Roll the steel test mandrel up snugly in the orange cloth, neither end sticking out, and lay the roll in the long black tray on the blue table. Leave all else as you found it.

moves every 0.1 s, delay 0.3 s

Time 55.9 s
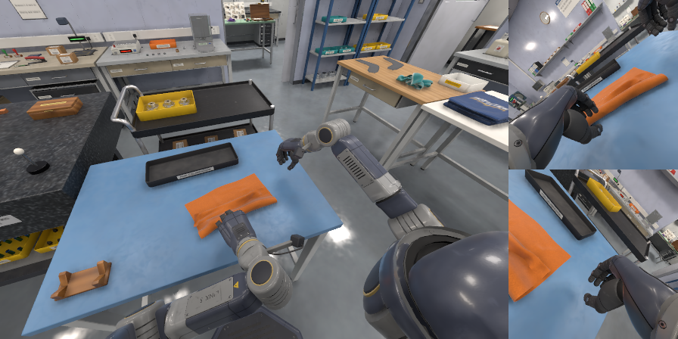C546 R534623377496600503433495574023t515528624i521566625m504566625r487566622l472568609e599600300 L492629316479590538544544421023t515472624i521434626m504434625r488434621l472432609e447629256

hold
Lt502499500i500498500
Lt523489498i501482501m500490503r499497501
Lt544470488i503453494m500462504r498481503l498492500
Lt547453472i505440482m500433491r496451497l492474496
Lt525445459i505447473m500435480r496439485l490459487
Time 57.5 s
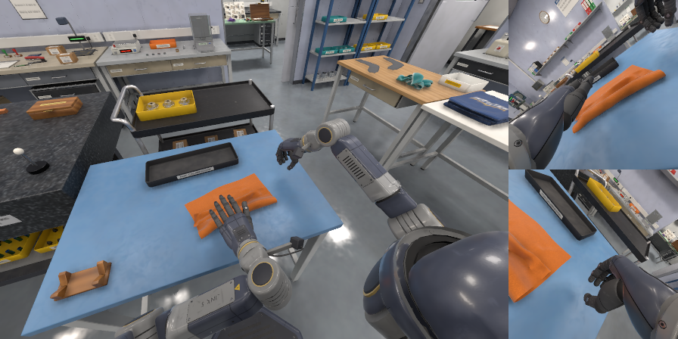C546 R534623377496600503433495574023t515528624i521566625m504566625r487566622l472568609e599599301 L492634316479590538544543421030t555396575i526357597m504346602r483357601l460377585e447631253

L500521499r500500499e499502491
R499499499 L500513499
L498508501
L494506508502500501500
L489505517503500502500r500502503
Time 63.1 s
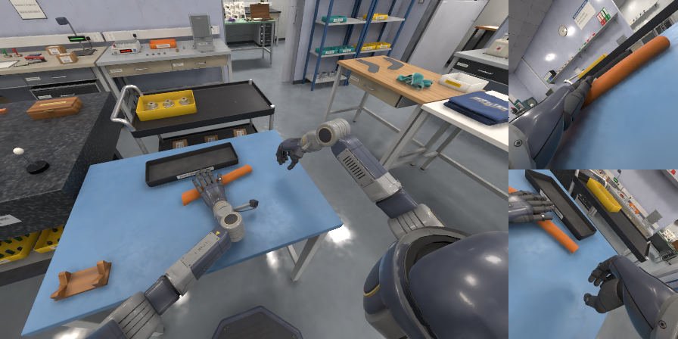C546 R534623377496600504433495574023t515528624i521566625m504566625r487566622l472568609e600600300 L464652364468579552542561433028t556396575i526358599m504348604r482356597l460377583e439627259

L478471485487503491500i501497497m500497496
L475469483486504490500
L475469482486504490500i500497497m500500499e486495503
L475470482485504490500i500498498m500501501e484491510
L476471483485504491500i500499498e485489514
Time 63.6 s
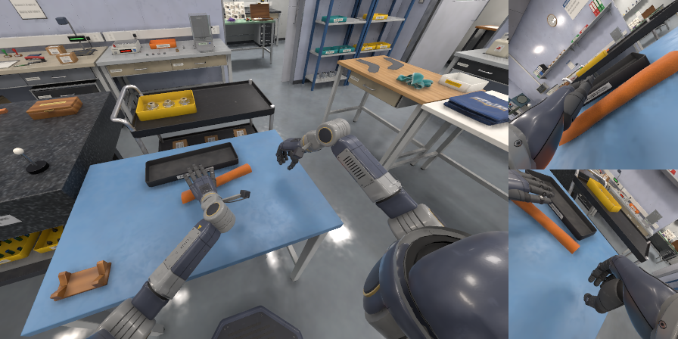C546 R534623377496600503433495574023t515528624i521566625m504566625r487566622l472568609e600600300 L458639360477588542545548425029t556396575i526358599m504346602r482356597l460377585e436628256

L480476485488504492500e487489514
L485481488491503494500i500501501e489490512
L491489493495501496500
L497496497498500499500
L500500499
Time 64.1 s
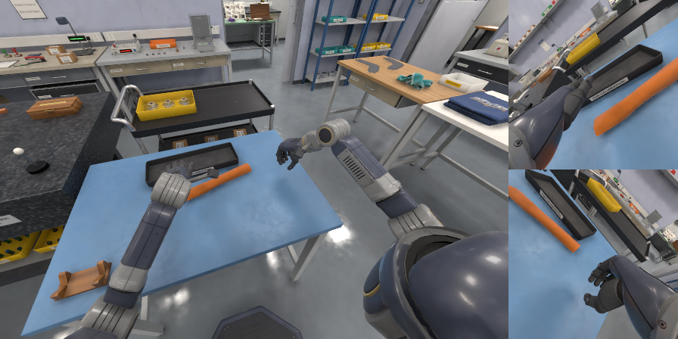C546 R534623377496600503433495574023t515528624i521566625m504566625r487566622l472568609e600600300 L446624350496598519545519413030t556396575i527355595m504347602r482355597l460377585e429624260

hold
hold
hold
hold
Lt512510505i499506506m500503503r500500501
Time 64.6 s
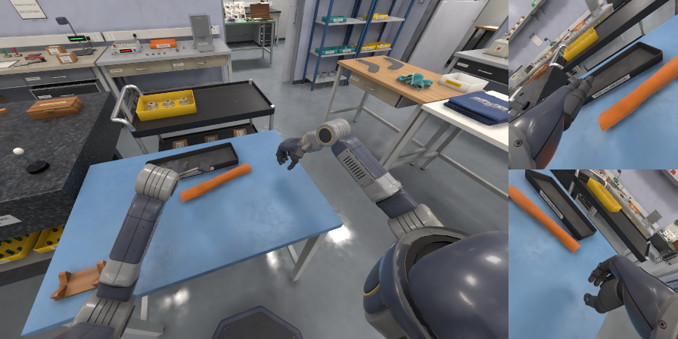C546 R534623377496600503433495574023t515528624i521566625m504566625r487566622l472568609e600600300 L444622348499599514544513411030t556396575i527356597m504347602r482355597l460377585e427622261

Lt523536522i497517516m500512511r501506507l501502502
Lt512565539i496525521m500527519r503518516l504506508
Lt475585544i496530520m500536518r504523517l508512513
Lt444581528m500530512r503521513l510515513
Lt451552509m500517504r502518508l507509508
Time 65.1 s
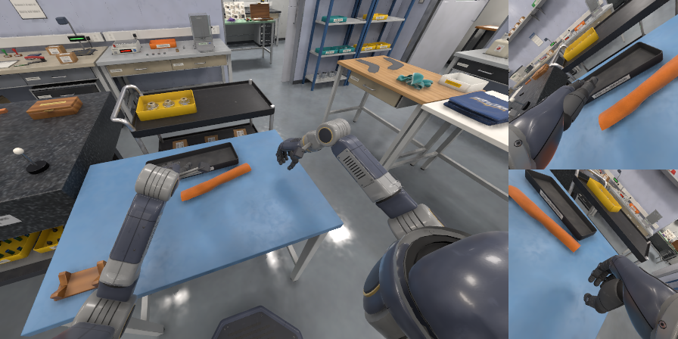C546 R534623377496600503433495574023t515528624i521566625m504566625r487566622l472568609e600600300 L444622348499599515544514411035t568408582i525364604m504351607r483357599l460378586e427622262

Lt474526498m500509501r501514506l503503503
Lt489509498r501509503l501503502
R498499499t500494500i500505500m500506500r500506500l500506500 L499500500t492495500i500505501m500507500r501509501l501506504
R491500500t500488500i500511500m500512500r500512500l500512500 L500503502t495488501i500512501m500512500r500513500l502510506
R484501502500500501500 L501506504500499500500t498486501m500512500r500512500
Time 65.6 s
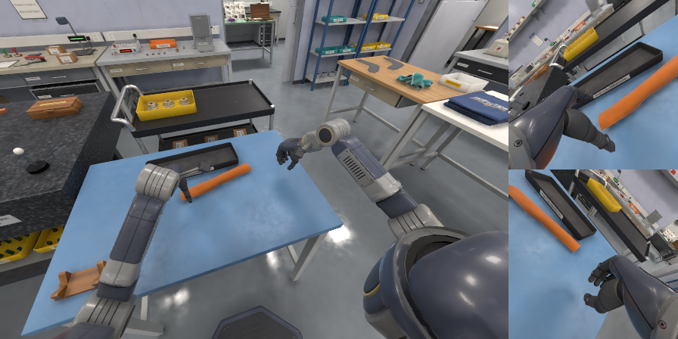C546 R534623377496600503433495574023t515528624i521566625m504566625r487566622l472568609e600600300 L444622348499599514544514411096t523509624i521395625m504392625r487389620l471393600e427622261

R477503503 L501510506i500507499m499512500r500512500l501508504
R472503504501501502500 L501511508500498500500i500508499m499512500r500512500l500508503
R470503504 L501512507i500510500m500512500r500512500l500508503
R471503504501501502500 L500510505501499500500t499498498i500511500m500511500r500511500l500508501
R471503504501501502500 L500508502t499492499i500505500m500505500r500505500l500506500
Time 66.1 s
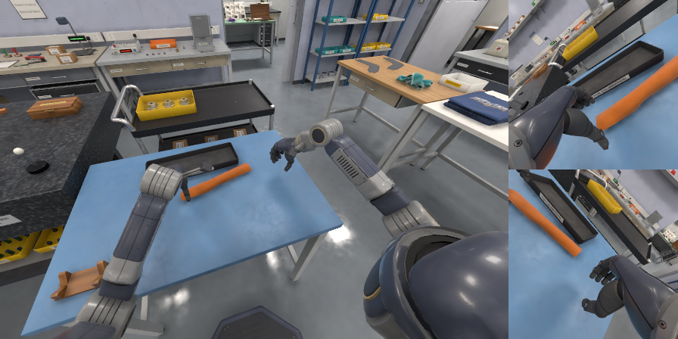C546 R528623378495600503433495574045t515517624i521576625m504577625r487577622l472579609e597600303 L444625350499599514545513412075t515497626i521408626m504407625r488407621l472404607e428623262

R471503504501501502500e486498512 L500506501t500490500i500505500m500504500r500503500l500504500
R471503504501501502500 L500505501t500496500l500505500
R471503504502501502500 L500505500t501482498i499513498m500507499l500504500
R470503504501501502500 L500505500t500497500i500502500m500501500
R471504504501501502500 L499505500t501482497i500507499m500504499
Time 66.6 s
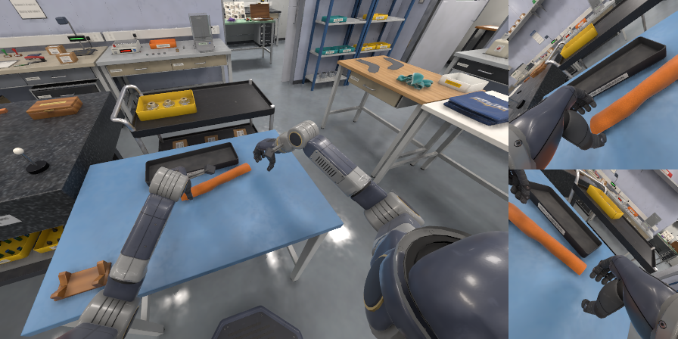C546 R512626381492600505435491575046t515516624i521577625m504578625r487578622l472580609e589600310 L445630353498599515547514413053t515489624i521420626m504421626r488421622l472416609e429623261

R473505504502501502500 L500505500t500505500i500494500m500497500
R476507503501500502500 L500505499i500495500
R484508502 L500505499
R492509501 L500505500
R496509500 L500505500
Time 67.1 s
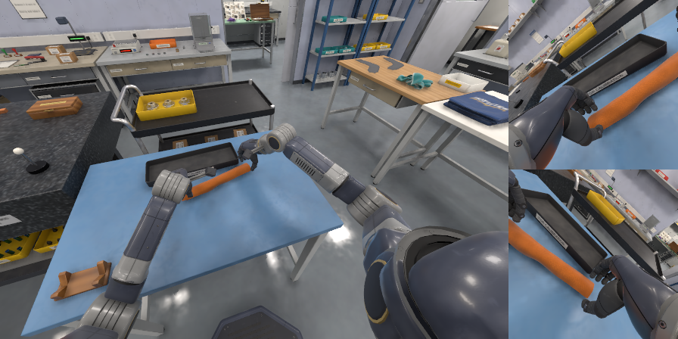C546 R496628384489599507436487576046t515516624i521577625m504578625r487578622l472580609e579601315 L445633354498599515547514413032t516474623i521429625m504426625r488422622l472420609e430624260

R499509500e499501499 L500505500
R499509499e500501499 L500505500
R499510500 L500505500
R499510500 L500505500
R499509500 L499505499
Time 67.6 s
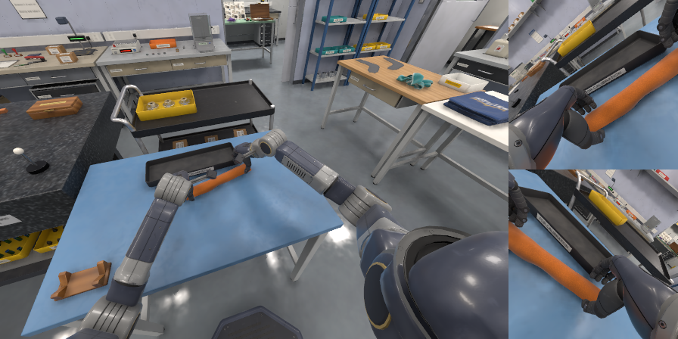C546 R491634385488599507436487576046t515516624i521577625m504578625r487578622l472580609e575602316 L445636354498599515547514413045t515483624i521423625m504423625r488422622l472420609e430625258

R499508499 L500504499
R499506499 L500503499
hold
hold
Lt500501501
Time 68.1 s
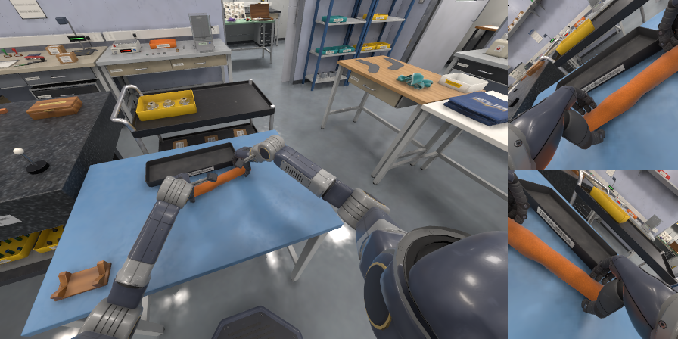C546 R491639385488599507436487576046t515516624i521577625m504578625r487578622l472580609e575604315 L445639355498599515547514413045t515483624i521423625m504423625r488422622l472420609e431626257

Rt500501500m500499500r500499500l500499500 Lt499500501r500501500l500501500
Rt500506500i500496500m500495500r500495500l500495500 Lt500495500i500504500m500504500r500505500l500505500
Ll500505500
Ri500496500m500495500r500495500l500495500 Lt500495500i500504500m500505500r500505500l500505500
Rt500504500i500496500m500495500r500495500l500495500 Lt500496500i500504500m500504500r500505500l500505500
Ri500496500m500495500r500495500l500495500 Li500504500m500504500r500505500l500505500
Rt500504500i500496500m500495500r500494500l500495500 Lt499496500i500504500m500505500r500505500l500505500
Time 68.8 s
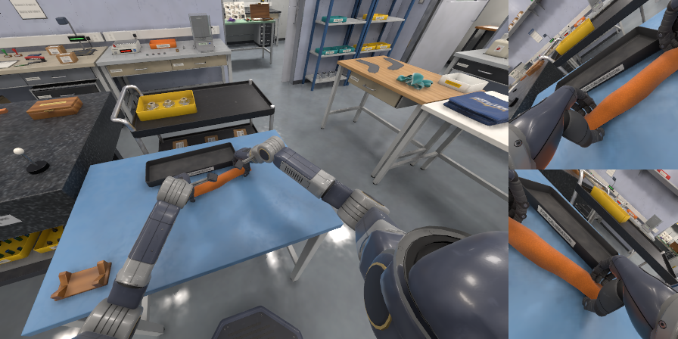C546 R490640386487599507436487576037t515521624i521573625m504573625r487573622l472575609e574604315 L445640355499599515547514413038t515480624i521426625m504426625r488426622l472425609e431626257

Rt500504500i500496500m500495500r500494500l500495500 Lt499496500i500504500r500505500l500505500
Rt500504500i500496500m500495500r500494500l500495500 Li500504500m500505500r500505500l500505500
Rt500504500i500496500m500495500r500494500l501494500 Lt500496500i500504500m500505500r500505500l500505500
Rt500504500i500496500m500495500r500494500l501494500 Lt500496500i500504500m500505500r500505500l500505500
Rt500504500i500496500m500495500r500494500l500494500 Lt500495500i500505500m500505500r500505500l501505500
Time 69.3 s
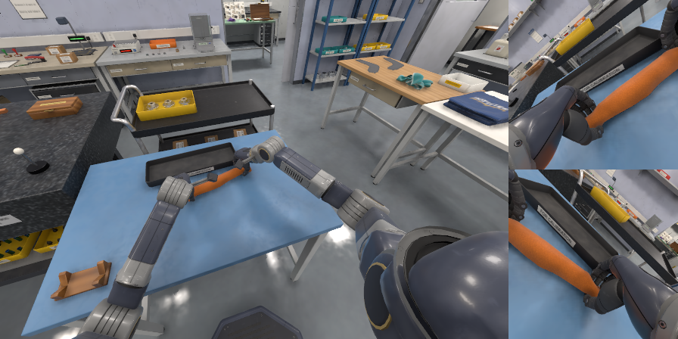C546 R490640386487599507436487576025t515526624i521568625m504566625r487564622l472567609e574604315 L445640355498599515547514413028t515475624i521432625m504433625r488434622l472433609e431626257

Rt500505500i500495500m500495500r500494500l500495500 Lt500495500i500505500m500505500r500505500l501505500
Rt500505500i500495500m500495500r500494500l500495500 Lt500495500i500505500m500505500r500505500l500505500
Rt500505500i500495500m500494500r500494500l500494500 Lt500495500i500506500m500505500r500505500l500505500
Rt500505500i500494500m500494500r500494500l500494500 Lt500494500i500506500m500505500r500505500l500505500
Rt500506500i500494500m500494500r500495499l500494500 Lt500494500i500507500m500505500r500505500l500505500
